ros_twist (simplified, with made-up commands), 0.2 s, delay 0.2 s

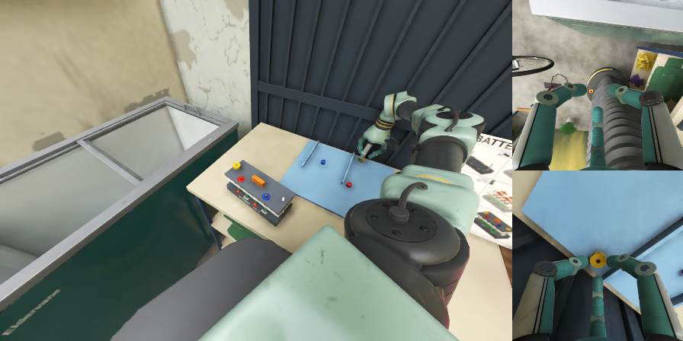R 252 -798 869, 0 0 -100, 81 59 0, 33, tips 0 -25 146, 21 12 146, -21 13 146. L 391 329 1064, -1 0 -100, 83 -56 -1, 39, tips 0 28 147, 24 -14 147, -24 -14 147. Base. Head -37 47. Camera 87 -50 1391, 54 -41 -73, -60 -80 0

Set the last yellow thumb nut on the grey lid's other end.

right_twist: {linear: {x: 0.000, y: 0.001, z: -0.023}, angular: {x: 0.00, y: 0.00, z: 0.00}}
right_gripper: {position: 0.034}
right_thumb: {thumb_x: 0.000, thumb_y: 0.000, thumb_z: 0.000}
right_index: {index_x: 0.000, index_y: 0.000, index_z: 0.000}
right_middle: {middle_x: 0.000, middle_y: 0.000, middle_z: 0.000}
left_twist: {linear: {x: 0.000, y: 0.000, z: 0.000}, angular: {x: 0.00, y: 0.00, z: 0.00}}
left_gripper: {position: 0.039}
left_thumb: {thumb_x: 0.000, thumb_y: 0.000, thumb_z: 0.000}
left_index: {index_x: 0.000, index_y: 0.000, index_z: 0.000}
left_middle: {middle_x: 0.000, middle_y: 0.000, middle_z: 0.000}
cmd_vel: {linear: {x: 0.000, y: 0.000}, angular: {z: 0.00}}
head: {pan: 0.00, tilt: 0.00}
